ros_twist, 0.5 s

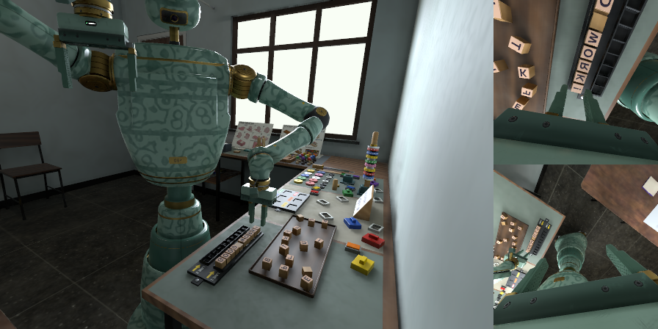R 385 -147 469, 0 0 -100, 0 -100 0, 110. L 277 253 60, -1 1 -100, -68 -73 0, 31. Base. Camera 965 6 437, -93 27 -24, 27 96 4

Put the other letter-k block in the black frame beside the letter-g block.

right_twist: {linear: {x: 0.000, y: 0.000, z: 0.000}, angular: {x: 0.00, y: 0.00, z: 0.00}}
right_gripper: {position: 0.110}
left_twist: {linear: {x: 0.062, y: 0.061, z: 0.035}, angular: {x: 0.01, y: -0.01, z: 1.41}}
left_gripper: {position: 0.031}
cmd_vel: {linear: {x: 0.000, y: 0.000}, angular: {z: 0.000}}
